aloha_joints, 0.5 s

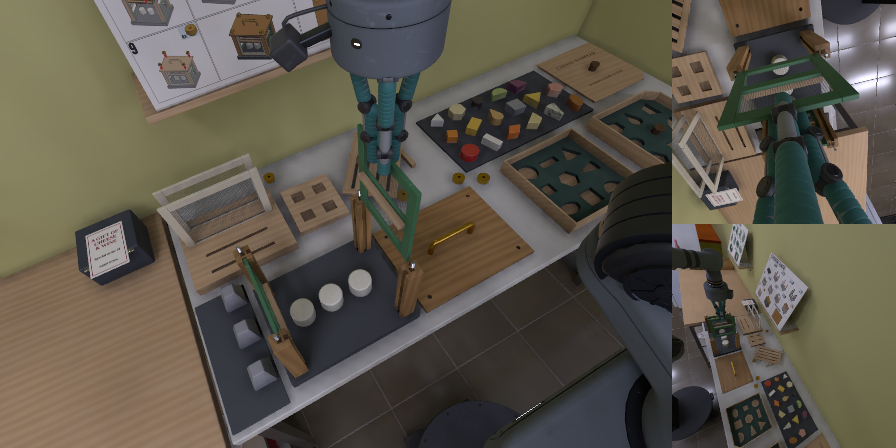R joints 16 -46 3 101 -27 91 64, 456 102 350, 0 -1 -100, -87 -50 0, 11. Torso joints 855. Base. Camera 192 273 670, 53 -19 -82, -46 -89 -9
[0.274, -0.812, 0.053, 1.759, -0.476, 1.590, 1.116, 0.09, 0.855, 0.000, 0.000, 0.000]

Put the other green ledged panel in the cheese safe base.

[0.280, -0.816, 0.060, 1.797, -0.448, 1.531, 1.137, 0.02, 0.855, 0.000, 0.000, 0.000]
